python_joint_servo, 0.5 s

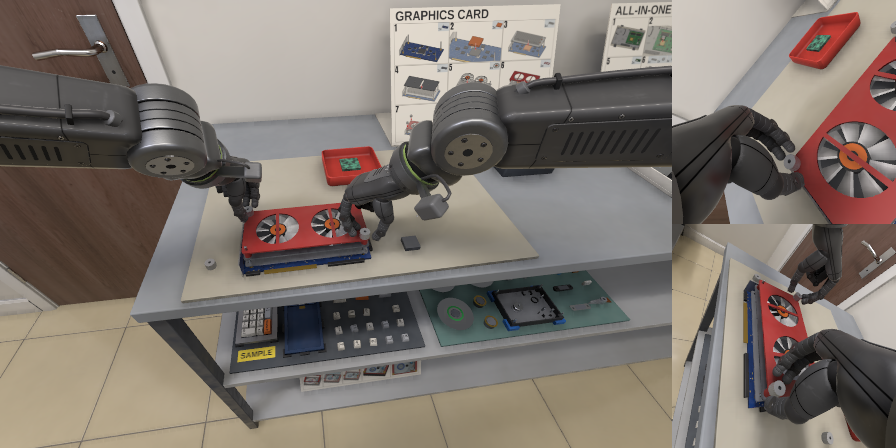R joints 128 51 -119 126 100 -44 16, 430 -97 68, -1 -2 -100, 57 82 -3, 22, tips 12 22 104, 20 56 105, 5 56 105, -8 34 54, -18 33 49. L joints 133 33 -126 116 83 -51 72, 506 84 68, -3 0 -100, -98 22 3, 22, tips 13 -22 105, 20 -57 106, 5 -57 105, -8 -33 54, -18 -33 50. Torso joints 534. Base. Camera 133 -11 387, 70 -10 -71, -14 -99 0
right.servo_j([2.236, 0.889, -2.073, 2.192, 1.753, -0.776, 0.286])
right.gripper.move(0.022)
right.move_thumb(0.012, 0.022, 0.104)
right.move_index(0.020, 0.056, 0.105)
right.move_middle(0.005, 0.056, 0.105)
right.move_ring(-0.008, 0.034, 0.054)
right.move_little(-0.018, 0.033, 0.049)
left.servo_j([2.313, 0.578, -2.204, 2.022, 1.440, -0.887, 1.265])
left.gripper.move(0.022)
left.move_thumb(0.013, -0.022, 0.105)
left.move_index(0.020, -0.057, 0.106)
left.move_middle(0.005, -0.057, 0.105)
left.move_ring(-0.008, -0.033, 0.054)
left.move_little(-0.018, -0.033, 0.050)
torso.move(0.534)
base.move(0.000, 0.000, 0.000)

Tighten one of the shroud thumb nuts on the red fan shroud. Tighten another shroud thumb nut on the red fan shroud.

right.servo_j([1.862, 0.747, -1.735, 1.743, 2.390, -1.322, -1.225])
right.gripper.move(0.011)
right.move_thumb(0.012, 0.027, 0.104)
right.move_index(0.020, 0.051, 0.105)
right.move_middle(0.005, 0.051, 0.105)
right.move_ring(-0.008, 0.034, 0.055)
right.move_little(-0.018, 0.033, 0.050)
left.servo_j([2.363, 0.146, -2.293, 1.768, 1.789, -1.383, 2.253])
left.gripper.move(0.011)
left.move_thumb(0.013, -0.028, 0.105)
left.move_index(0.020, -0.051, 0.106)
left.move_middle(0.006, -0.052, 0.105)
left.move_ring(-0.008, -0.033, 0.055)
torso.move(0.533)
